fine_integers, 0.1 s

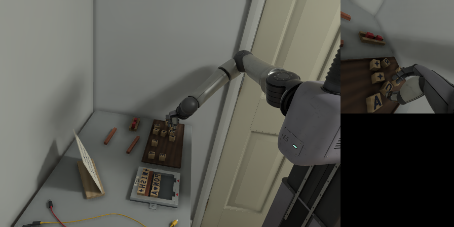R 300 -490 846, 0 -5 -100, 4 -100 5, 29, tips 13 19 105, 20 60 105, 5 61 105, -8 34 55. Base. Camera 681 500 1495, -30 -82 -48, -95 27 14
29980,-48965,84562,30910,657,11,2914,1260,1854,10481,1986,5999,10527,504,6058,10518,-815,3382,5497,0,0,0

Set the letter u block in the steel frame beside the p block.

30049,-48943,83285,30848,504,13,2884,1240,1848,10479,1980,5969,10527,502,5988,10512,-813,3382,5508,-1,3,3
